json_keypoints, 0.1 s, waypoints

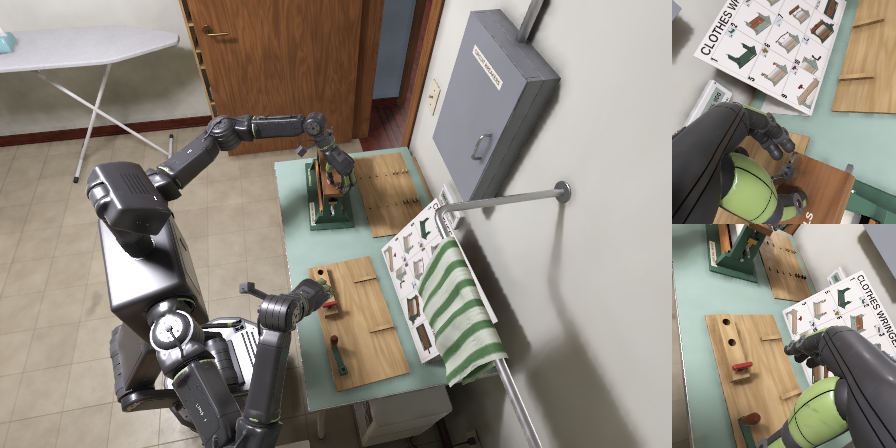R 341 -258 292, 1 0 -100, 82 57 1, 96, tips 15 -12 123, 21 106 124, 4 106 125, -13 107 122, -28 104 102. L 621 134 218, -1 -3 -100, -52 86 -2, 38, tips 15 -20 124, 24 -73 125, 7 -74 125, -10 -40 66, -22 -40 58. Base. Camera 216 -642 1212, 27 52 -81, 91 -42 3
{"right": {"points": [339.9, -258.4, 411.6, 293.2, -291.4, 291.2, 388.3, -225.1, 292.0], "thumb": [14.9, -12.1, 123.1], "index": [21.1, 105.7, 124.2], "middle": [4.0, 106.3, 125.3], "ring": [-12.5, 106.7, 121.6], "little": [-28.1, 104.4, 102.2]}, "left": {"points": [621.9, 137.5, 337.8, 605.6, 158.8, 217.3, 635.7, 108.8, 218.5], "thumb": [14.8, -20.1, 124.3], "index": [24.2, -73.2, 125.1], "middle": [6.7, -73.7, 125.1], "ring": [-9.7, -40.5, 66.0], "little": [-21.9, -39.7, 58.5]}, "base": [0.0, 0.0, 0.000]}

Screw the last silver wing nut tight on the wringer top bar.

{"right": {"points": [340.4, -258.7, 411.4, 293.2, -291.8, 291.3, 388.5, -225.7, 291.6]}, "left": {"points": [629.5, 135.6, 342.3, 613.1, 156.9, 221.7, 643.3, 106.8, 223.0], "thumb": [15.0, -20.2, 124.3], "index": [24.2, -73.0, 125.1], "ring": [-9.8, -40.5, 66.3], "little": [-20.8, -39.7, 59.0]}, "base": [-0.2, 0.0, 0.001]}
